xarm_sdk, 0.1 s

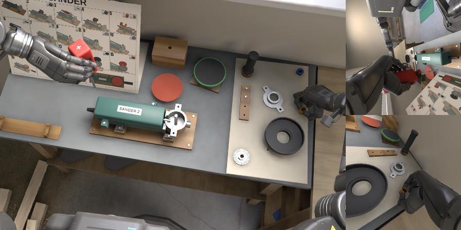R 583 -423 15, -12 13 -99, 75 66 0, 4, tips 18 33 106, 18 59 108, 7 44 65, -10 41 57, -22 41 52. L 496 207 283, 53 -49 -69, 69 72 2, 36, tips 16 -21 124, 21 -72 125, 4 -72 125, -12 -71 121, -27 -88 110. Base. Camera 72 -94 1143, 36 5 -93, 16 -99 0
right.set_servo_cartesian([583.4, -423.2, 14.9, -179.9, -9.9, 131.5])
right.set_gripper_position(32)
right.move_thumb(17.7, 32.8, 106.4)
right.move_index(18.4, 58.9, 108.1)
right.move_middle(6.7, 43.9, 65.2)
right.move_ring(-9.7, 40.8, 57.4)
right.move_little(-21.6, 40.7, 52.2)
left.set_servo_cartesian([496.0, 206.6, 282.8, 178.3, 46.7, 134.9])
left.set_gripper_position(315)
left.move_thumb(15.5, -21.3, 124.1)
left.move_index(21.4, -71.9, 125.3)
left.move_middle(3.7, -71.8, 125.2)
left.move_ring(-12.1, -71.2, 121.4)
left.move_little(-27.1, -87.7, 109.7)
base.move(0.0, 0.0, 0.0)

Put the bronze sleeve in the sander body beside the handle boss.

right.set_servo_cartesian([583.4, -423.3, 14.6, -179.9, -9.9, 131.5])
right.set_gripper_position(0)
right.move_thumb(17.7, 36.4, 104.9)
right.move_index(19.4, 52.9, 105.1)
right.move_middle(6.6, 44.9, 63.2)
right.move_ring(-9.7, 40.9, 57.1)
right.move_little(-21.4, 41.1, 51.2)
left.set_servo_cartesian([495.8, 206.6, 283.7, 178.2, 46.7, 134.9])
left.set_gripper_position(182)
left.move_thumb(19.5, -63.3, 107.1)
left.move_index(20.5, -49.0, 118.3)
left.move_middle(4.2, -57.8, 120.2)
left.move_ring(-11.3, -64.2, 119.6)
left.move_little(-27.0, -87.7, 109.9)
base.move(0.0, 0.1, 0.0)
